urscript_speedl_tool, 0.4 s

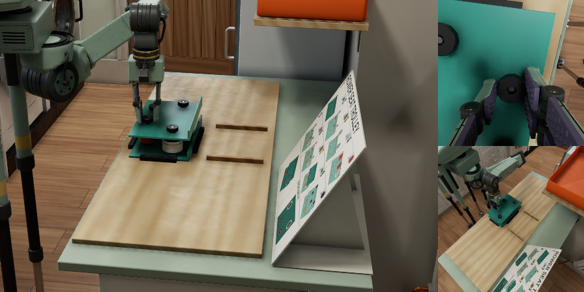R -162 697 1687, 0 100 0, -100 0 -1, 27. Base. Camera 796, 1 42 91, 100 -2 0

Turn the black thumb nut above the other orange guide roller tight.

speedl(in_tool([0.000, -0.001, 0.000, 0.00, 0.01, 2.07]), a=5)
rq_move(209)
set_base([0.000, 0.000, 0.000])
